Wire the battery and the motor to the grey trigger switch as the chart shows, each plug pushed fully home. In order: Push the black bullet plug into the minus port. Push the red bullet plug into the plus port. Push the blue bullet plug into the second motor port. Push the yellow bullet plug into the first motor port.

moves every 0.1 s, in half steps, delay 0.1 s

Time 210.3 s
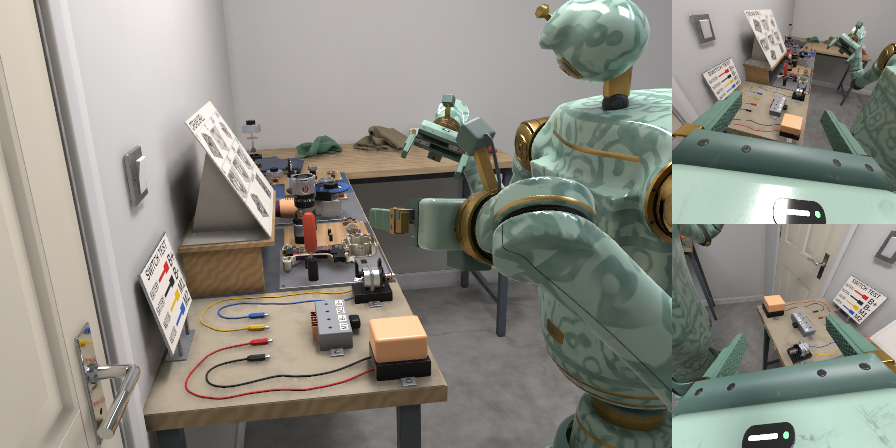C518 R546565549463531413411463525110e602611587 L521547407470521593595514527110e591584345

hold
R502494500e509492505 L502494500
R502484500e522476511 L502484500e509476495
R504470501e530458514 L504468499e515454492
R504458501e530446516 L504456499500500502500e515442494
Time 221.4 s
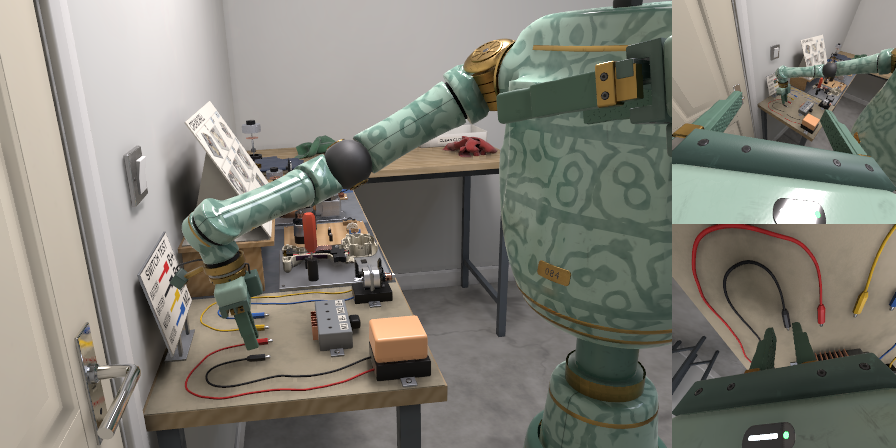C518 R456622470521598502489500599024e503555511 L538512361436521574577514562110e633540332

R501526504500502500500
R500524500500504500500
R500522500
R500516500500502500500
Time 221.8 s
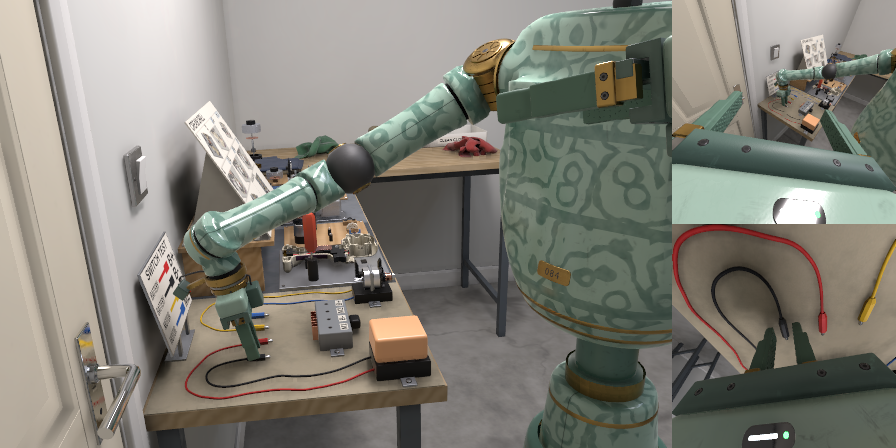C518 R456627471521598502491500600024e503556509 L538512361436521574577514562110e633540332

R500508502500502500500
hold
R500500500
hold
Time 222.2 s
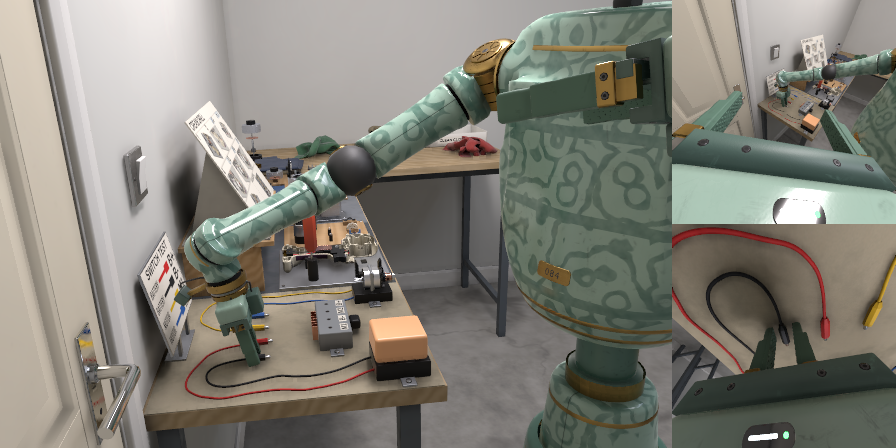C518 R456630471521598501493500600024e504556507 L538512361436521574577514562110e633540332

R500500500500500502476
hold
hold
hold
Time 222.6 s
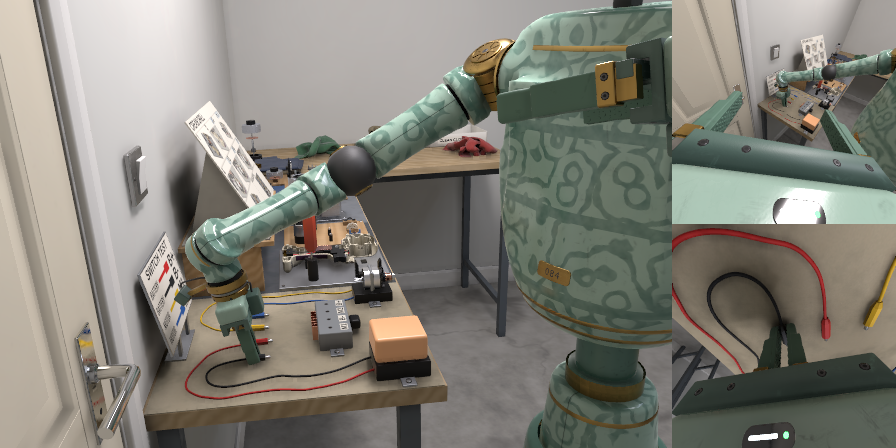C518 R456630471520598502493500600010e504556508 L538512361436521574577514562110e633540332

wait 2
R502486502499500506500
R503472504498500516500
R507460505496500527500
R513456506494498533500
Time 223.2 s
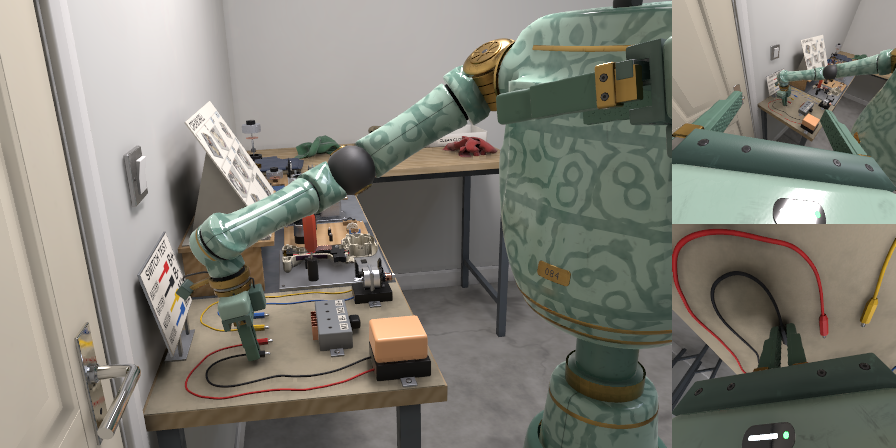C518 R456626471512599501493500600010e504557519 L538512361436521574577514562110e633540332

R517456510495498535500
R522460511495498535500
R524464511495498535500
R528466512495498535500
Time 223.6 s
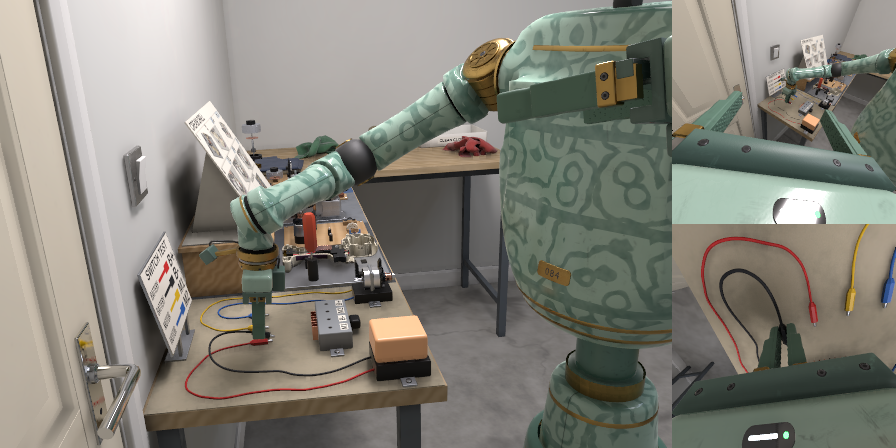C518 R460617474486599498492501600010e508557537 L538512361436521574577514562110e633540332

R530468516495498537500
R533472518495498537500
R535476518495498535500
R535478519495498537500
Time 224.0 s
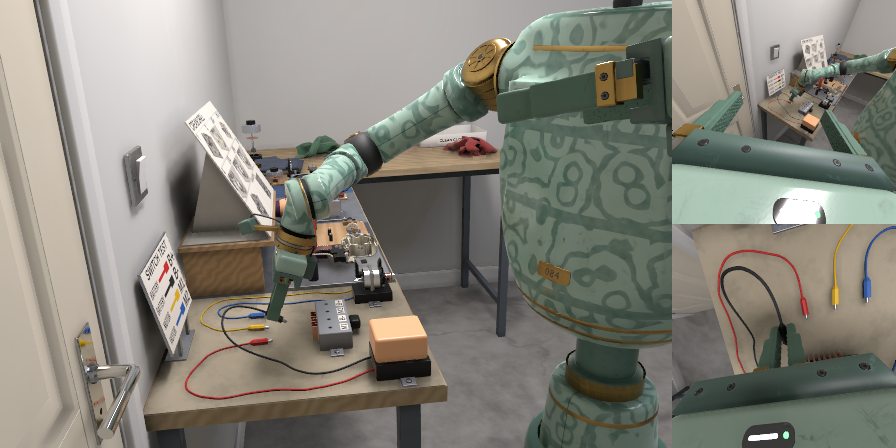C518 R465612476462593495490502599010e512556547 L538512361436521574577514562110e633540332

R537480519495498537500
R537482519495498537500
R537486521495498537500
R537488521495498537500
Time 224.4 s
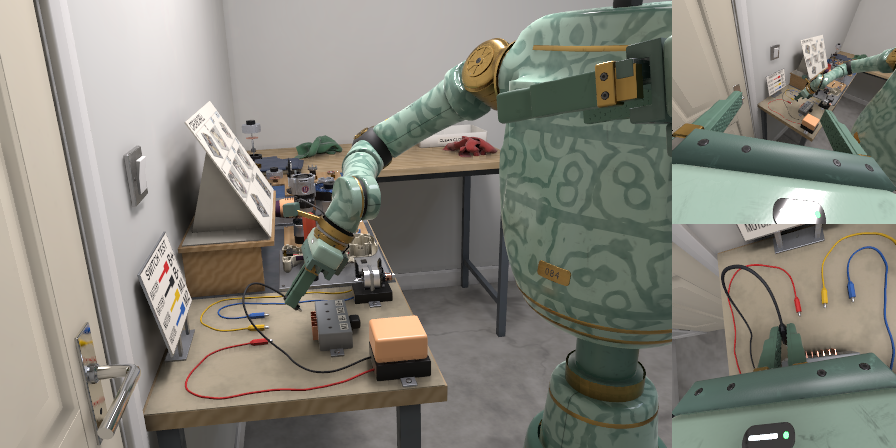C518 R473607480439579491488502599010e518556556 L538512361436521574577514562110e633540332

R537492523495498537500
R537496521495498537500
R539502523495500539500
R535508521495500539500
